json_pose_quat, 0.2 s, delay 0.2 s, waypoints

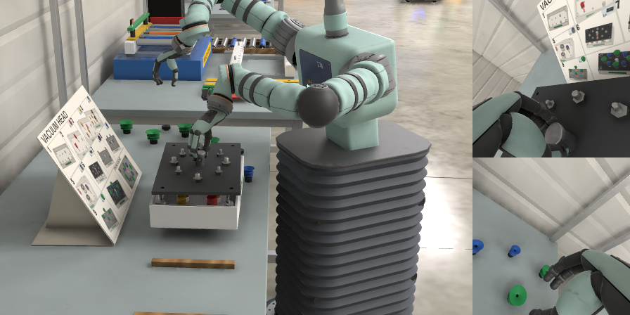R 471 -289 217, 0 0 -100, 64 -77 0, 37, tips 13 15 104, 20 64 105, 5 64 105. L 523 184 156, 6 2 -100, -84 -54 -6, 15, tips 13 -25 104, 20 -53 105, 6 -51 105. Base. Camera 1005 1622 750, -35 -86 -37, -93 37 0
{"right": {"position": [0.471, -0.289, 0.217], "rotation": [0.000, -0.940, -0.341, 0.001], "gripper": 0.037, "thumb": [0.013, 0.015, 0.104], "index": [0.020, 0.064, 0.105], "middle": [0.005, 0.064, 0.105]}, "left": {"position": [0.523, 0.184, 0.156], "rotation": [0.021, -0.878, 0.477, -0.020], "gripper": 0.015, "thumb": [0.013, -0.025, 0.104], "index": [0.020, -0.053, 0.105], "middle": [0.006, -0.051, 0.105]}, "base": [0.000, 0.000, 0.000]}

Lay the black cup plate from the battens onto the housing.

{"right": {"position": [0.470, -0.288, 0.218], "rotation": [0.001, -0.940, -0.340, 0.002], "gripper": 0.038, "thumb": [0.013, 0.014, 0.104]}, "left": {"position": [0.523, 0.185, 0.156], "rotation": [0.010, -0.882, 0.470, -0.022], "gripper": 0.001, "thumb": [0.014, -0.041, 0.099], "index": [0.018, -0.042, 0.101], "middle": [0.005, -0.046, 0.102]}, "base": [0.001, 0.001, 0.000]}
